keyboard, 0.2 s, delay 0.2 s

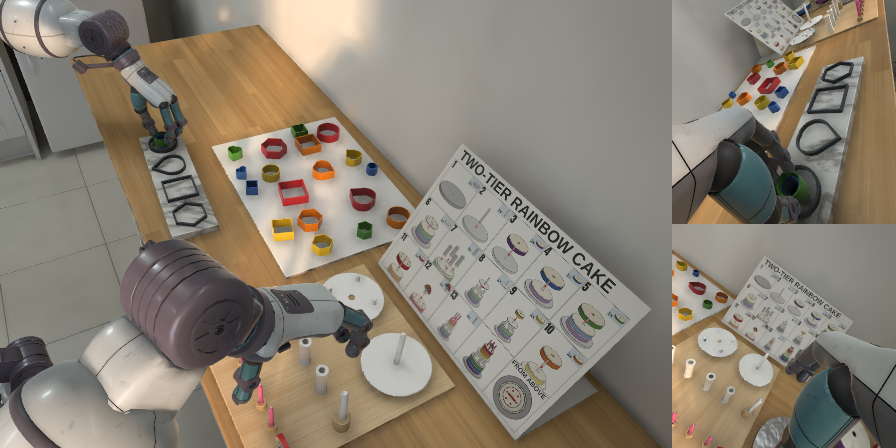R -14 583 352, 0 100 0, 84 0 54, 119, tips 21 -14 152, 30 130 154, 6 130 155. L -380 799 1108, 3 100 -2, -93 4 37, 25, tips 22 -34 153, 34 -83 155, 9 -76 153. Base. Camera 1711, 4 70 71, 100 -6 0

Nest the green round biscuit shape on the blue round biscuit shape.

L> f1 x15
